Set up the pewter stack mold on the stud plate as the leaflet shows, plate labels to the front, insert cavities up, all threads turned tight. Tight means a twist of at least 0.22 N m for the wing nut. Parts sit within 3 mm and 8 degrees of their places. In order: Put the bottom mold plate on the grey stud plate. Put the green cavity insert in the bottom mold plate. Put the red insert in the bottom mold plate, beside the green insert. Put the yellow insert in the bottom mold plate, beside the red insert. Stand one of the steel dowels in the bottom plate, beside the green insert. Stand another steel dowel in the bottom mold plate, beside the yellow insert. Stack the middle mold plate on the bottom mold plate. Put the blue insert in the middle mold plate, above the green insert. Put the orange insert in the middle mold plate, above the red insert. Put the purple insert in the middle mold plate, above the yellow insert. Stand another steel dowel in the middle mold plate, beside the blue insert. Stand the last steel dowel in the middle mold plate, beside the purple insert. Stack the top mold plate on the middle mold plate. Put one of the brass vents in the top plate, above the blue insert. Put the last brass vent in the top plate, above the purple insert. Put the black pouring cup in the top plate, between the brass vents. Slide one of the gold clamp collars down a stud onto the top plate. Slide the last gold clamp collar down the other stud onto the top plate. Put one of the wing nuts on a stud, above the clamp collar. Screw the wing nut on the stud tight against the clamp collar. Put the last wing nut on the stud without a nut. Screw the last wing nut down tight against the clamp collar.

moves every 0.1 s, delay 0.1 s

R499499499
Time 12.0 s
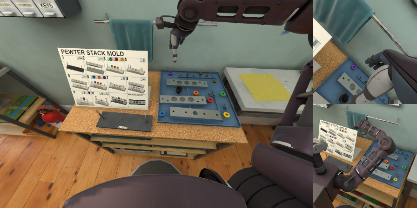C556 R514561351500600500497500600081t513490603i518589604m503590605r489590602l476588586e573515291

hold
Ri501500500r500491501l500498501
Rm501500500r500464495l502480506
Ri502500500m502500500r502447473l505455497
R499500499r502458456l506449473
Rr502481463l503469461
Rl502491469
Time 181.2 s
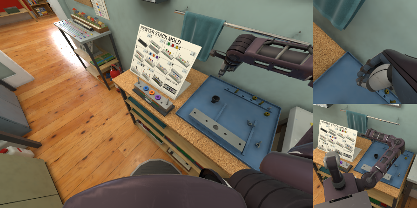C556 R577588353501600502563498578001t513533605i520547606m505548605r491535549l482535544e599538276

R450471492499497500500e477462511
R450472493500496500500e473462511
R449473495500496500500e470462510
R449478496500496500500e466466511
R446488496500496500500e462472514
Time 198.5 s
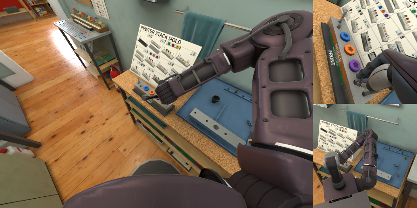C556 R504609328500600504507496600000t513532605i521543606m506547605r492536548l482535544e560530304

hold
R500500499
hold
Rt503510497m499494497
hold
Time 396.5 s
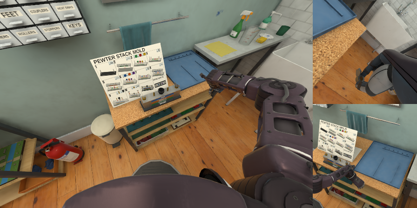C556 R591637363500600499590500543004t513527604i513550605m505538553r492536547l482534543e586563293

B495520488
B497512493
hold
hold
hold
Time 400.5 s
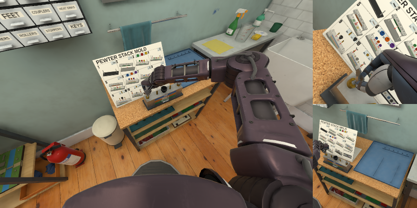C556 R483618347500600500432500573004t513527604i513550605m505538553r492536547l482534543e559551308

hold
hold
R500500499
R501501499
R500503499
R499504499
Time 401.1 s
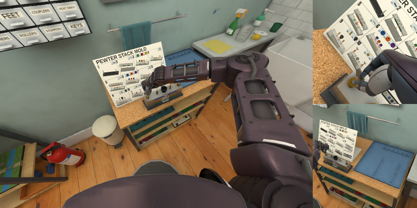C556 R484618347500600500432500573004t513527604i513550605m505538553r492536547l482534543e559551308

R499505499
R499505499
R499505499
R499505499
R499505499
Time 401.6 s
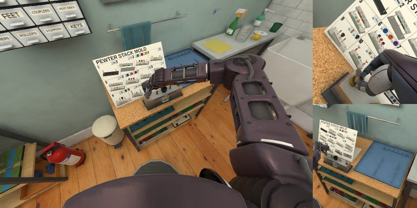C556 R484621347500600500432500573004t513527604i513550605m505538553r492536547l482534543e559553308

R499504499500501500500
hold
R499499499500500500500t503512496i502490496l500501500
hold
hold
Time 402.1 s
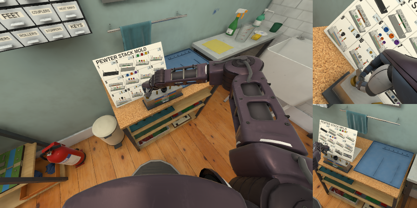C556 R484622347500600500432500573004t513527604i514550605m505538553r492536547l481535543e559554308

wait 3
Rt501508498i500493498
Rt500502500i500498500
Rt500498500i500502500
Rt501497500i501503500
Rt500494500i500507500m500500501r500500501l500500501
Rt500491500i500510500m500499504r500500503l501498502
Rt499493500i499507500m500500505r500499503l501497503
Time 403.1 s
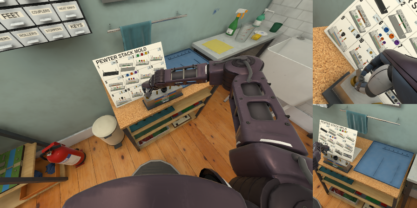C556 R483622347500600500432500573009t514524604i514554605m505538553r492536547l481535543e559554308

Ri499504500m500500505r500498505l500499503
Rm500500505r500500503l500500503
Rm500499504r500500503l500500502
R501498499m500500502
R505492497m500500502r500500502l500500501
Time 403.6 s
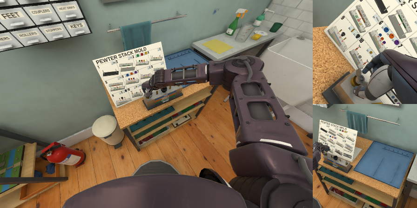C556 R483622347500600500432500573020t513517604i513562605m505537561r492535553l482533547e559554308

R508487493l500500501
R508490486r500500501l500500501
R507497481r500499501l501500501
R504501480
R501502483500500499500l500500501
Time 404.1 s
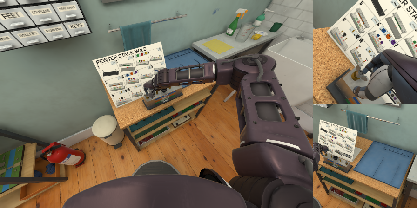C556 R487619342500600500432500573020t513517604i513562606m505536562r492534555l482533549e564552306

R498505491l500500501
R497506497
R497504500
hold
R499500499
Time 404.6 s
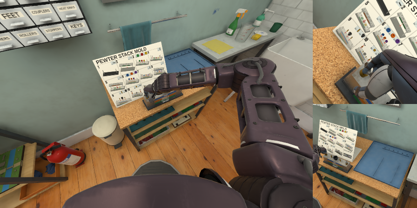C556 R487621338500600500432500573020t513517604i513562606m505536562r492534555l482533550e565554306

hold
hold
R494500500
R486499501
R484499507
R489500515e485498505
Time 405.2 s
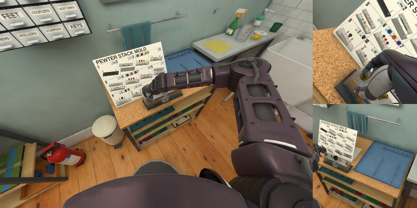C556 R484621339500600500432500573019t513517604i513560605m505536562r492534555l482533550e563554307

R498501519e494496502
R507501519i500503500e501496500
R515500513i499503500
R520500506i499504500
R520500496
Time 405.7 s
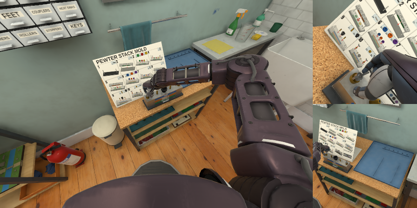C556 R486621347500600500432500573020t513517604i513562605m505537562r492534555l482533550e561553308

R517500487i499500500
R509499481i499497500
R501500479
R492500480500500500500i500493499
R483500484i501492499
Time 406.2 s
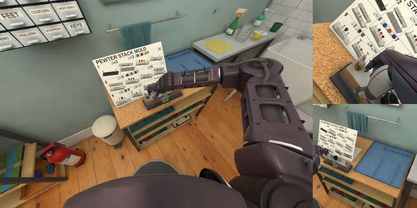C556 R491621340500600500432500573023t513517604i511567606m505537562r492534555l482533550e568553305

R478500492i502492499
R477500500e479499508
R481500510i501498500
R487501518
R498501520i500503501
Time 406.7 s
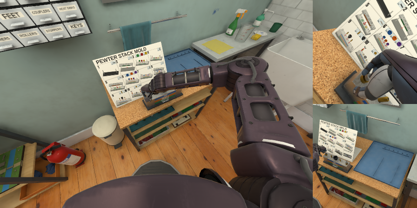C556 R483621341500600500432500573017t513517604i513556604m505536562r492534555l482533550e561554308

R507500519i500505501
R515500513i499506501
R520500506i499506501
R520500497i499504501
R517500488i499501500
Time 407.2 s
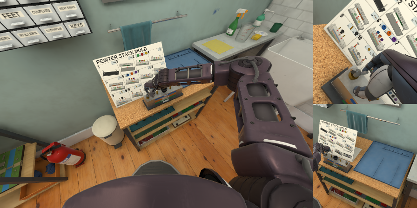C556 R489621347500600500432500573021t513517604i513564606m505537563r492534555l482533550e563553307

R510500481i499498500
R501500478i499495499
R491500480e498500501
R483500484i501492499
R479500492
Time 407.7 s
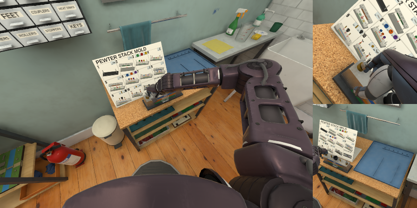C556 R490621339500600500432500574022t513517604i511565605m505537562r492534555l482533550e568554305

R477500500i502493500
R480500509
R487500517i501501501
R498500520i500504501
R507500519i499505501
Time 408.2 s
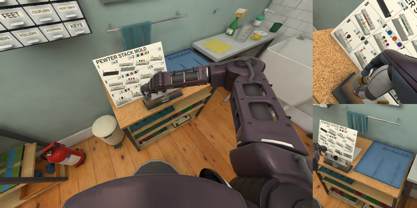C556 R482621343500600500432500573017t513517604i514556605m505536562r492534555l482533550e560555308

R515500513i499506500
R519500506i499506500
R520500497i499504500e517496494
R517500488
R510500482i499498500
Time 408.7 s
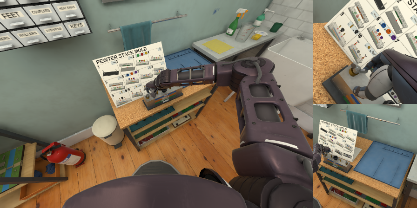C556 R490622346500600500432500573022t513517604i513566606m505537563r492534555l482533550e564554306

R501500479i499495499
R492500480i500494499
R484500484i501493499
R478500492i501493500
R476500500
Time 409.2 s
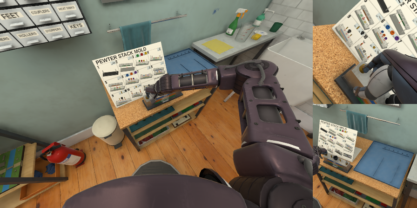C556 R488622338500600500432500574021t513517604i511564605m505536562r492534555l482533550e567555305

R480500508i501496500
R487501516i501501500e485498505
R498501520500496500500i501503500e492492503
R508501521500491500500i500505501e500490501
R517501516500485500500i499506501e509492498
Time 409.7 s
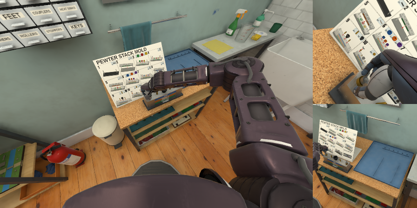C556 R483622345500600500429500571017t513517604i514556604m505537562r492534555l482533550e560554308

R522499509500482500500i499506501
R523500500501481500500
R520499492501480500500i499500500
R512499486500480500500i499497500
R503500482500480500500i500495499
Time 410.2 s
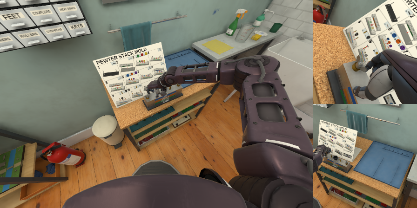C556 R493623346500600501410499544023t513517604i512567606m505537563r492534555l482533550e566552306

R493500483500480500500i501493499
R485500487499479500500i501493499
R480500495499479499500i501494500
R478501504500480499500i501498500
R483502514500480499500i501501501
